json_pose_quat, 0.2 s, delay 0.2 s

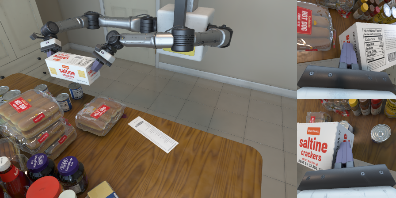R 578 -537 227, 59 46 -66, 36 -88 -30, 0. L 556 -267 226, 67 -35 -66, -20 -94 29, 0. Base. Camera 1218 371 723, -70 -36 -62, -45 89 -1
{"right": {"position": [0.578, -0.537, 0.227], "rotation": [0.210, -0.903, -0.117, -0.356], "gripper": 0.000}, "left": {"position": [0.556, -0.267, 0.226], "rotation": [0.176, 0.909, -0.037, 0.375], "gripper": 0.000}, "base": [0.000, 0.000, 0.000]}

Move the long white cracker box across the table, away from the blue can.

{"right": {"position": [0.589, -0.431, 0.242], "rotation": [0.216, -0.901, -0.119, -0.357]}, "left": {"position": [0.567, -0.171, 0.241], "rotation": [0.183, 0.908, -0.044, 0.375]}}
